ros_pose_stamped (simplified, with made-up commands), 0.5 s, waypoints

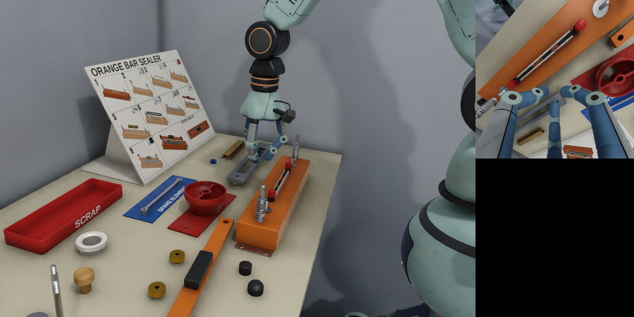R 381 -9 108, -1 -1 -100, 86 51 -2, 22, tips 0 -19 146, 16 10 147, -16 9 146. Base. Camera 51 748 437, 42 -82 -38, -88 -48 7
pose: {position: {x: 0.3813, y: -0.0094, z: 0.1080}, orientation: {x: -0.495, y: -0.869, z: 0.009, w: 0.004}}
gripper: {position: 0.0217}
thumb: {thumb_x: 0.0000, thumb_y: -0.0190, thumb_z: 0.1463}
index: {index_x: 0.0162, index_y: 0.0097, index_z: 0.1465}
middle: {middle_x: -0.0162, middle_y: 0.0092, middle_z: 0.1461}
base: {forward: 0.0000, left: 0.0000, turn_left: 0.000}

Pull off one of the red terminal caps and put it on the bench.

pose: {position: {x: 0.3131, y: 0.0705, z: 0.1041}, orientation: {x: -0.431, y: -0.902, z: 0.003, w: 0.003}}
gripper: {position: 0.0219}
thumb: {thumb_x: 0.0000, thumb_y: -0.0195, thumb_z: 0.1464}
index: {index_x: 0.0158, index_y: 0.0098, index_z: 0.1461}
middle: {middle_x: -0.0166, middle_y: 0.0093, middle_z: 0.1462}
base: {forward: -0.0001, left: 0.0000, turn_left: 0.000}
